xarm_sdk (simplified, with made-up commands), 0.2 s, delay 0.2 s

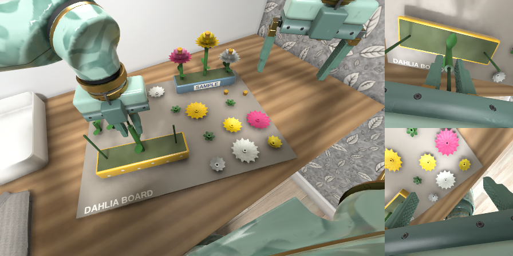R 379 -337 1032, -1 0 -100, -61 -79 1, 110. L 443 11 932, 0 0 -100, -16 -99 0, 21. Base. Head -24 54. Camera 194 -30 1227, 54 -24 -81, -41 -91 0
right.set_servo_cartesian([379.0, -337.0, 1032.0, 179.7, 0.4, -37.8])
right.set_gripper_position(850)
left.set_servo_cartesian([442.8, 10.9, 931.9, -179.9, 0.0, -8.9])
left.set_gripper_position(165)
base.move(0.0, 0.0, 0.0)
head.move(-24.0, 54.0)

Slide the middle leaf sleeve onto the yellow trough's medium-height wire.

left.set_servo_cartesian([443.8, 10.8, 952.3, -180.0, 0.0, -8.9])
base.move(0.1, 0.1, 0.0)
head.move(-23.8, 53.9)
